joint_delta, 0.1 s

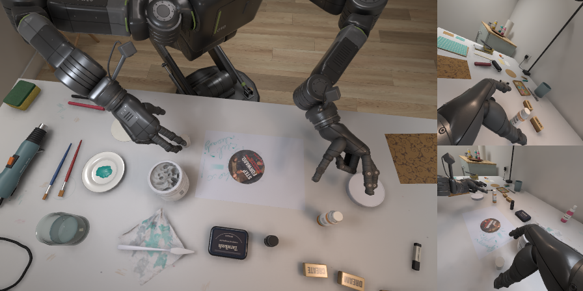R joints 84 124 -53 128 -55 50 -160, 380 -385 869, 6 46 -88, 99 -11 0, 96, tips 15 -10 124, 24 102 126, 6 104 126, -10 40 66, -22 39 59. L joints 112 3 -95 77 -159 62 -18, 739 -146 861, 59 -72 -37, -77 -63 0, 96, tips 15 12 123, 24 -101 126, 6 -106 125, -10 -40 66, -21 -39 60. Torso joints 81. Camera 689 -434 1381, -35 21 -91, 59 80 -4

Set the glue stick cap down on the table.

R505496558462533566502499t500498500i500504499m500503500r500500499l500499499 L532526520541537521476500t500499500i500496498m500501500r500500500l499500499
